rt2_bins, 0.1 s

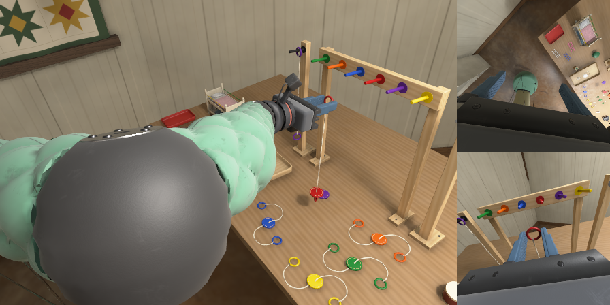R 579 -810 372, 77 -61 -16, -62 -79 0, 29. L 806 -3 605, 0 0 -100, 0 -100 0, 110. Camera -134 -871 781, 72 33 -61, 34 -93 -10

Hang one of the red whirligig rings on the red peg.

0 130 119 134 123 122 128 255 128 128 128 128 128 128 0
